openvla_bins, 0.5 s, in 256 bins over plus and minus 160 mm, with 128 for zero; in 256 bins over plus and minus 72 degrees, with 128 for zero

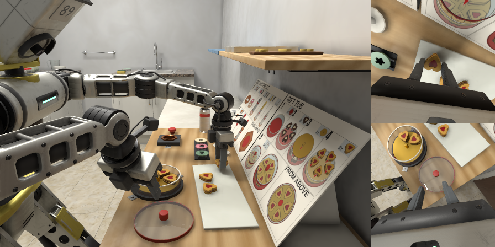R -89 148 560, 20 69 70, 92 11 -38, 45. L 121 132 880, 1 96 29, 18 29 -94, 41. Base. Camera 424, 0 -96 -29

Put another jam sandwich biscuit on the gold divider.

128 128 128 128 128 128 105 48 117 100 128 162 139 89 128 128 128
